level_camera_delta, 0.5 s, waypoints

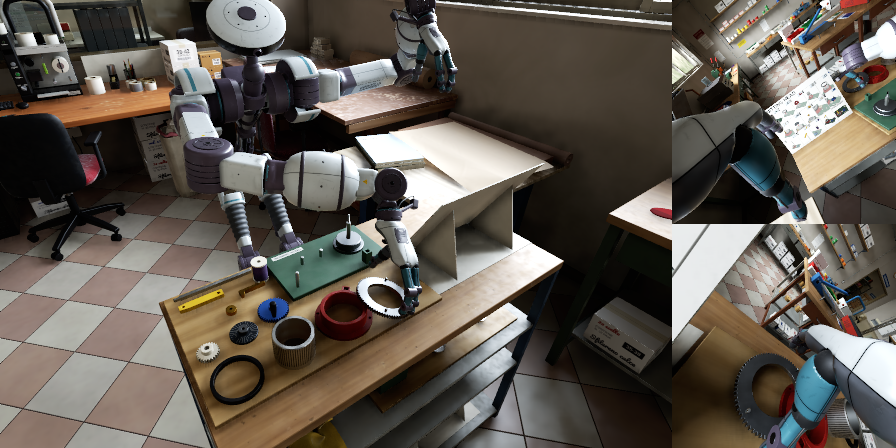R 132 675 715, -27 95 -13, 38 -2 -92, 119, tips 22 -33 141, 30 149 141, 6 149 142. L 306 323 1308, 0 100 0, -49 0 87, 119, tips 21 14 152, 30 -130 154, 6 -130 154. Base. Camera 746, 0 56 83, 100 0 0

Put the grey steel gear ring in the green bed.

R495529497500503500500t500500500i500500500m500500500 L500500500 B500500500
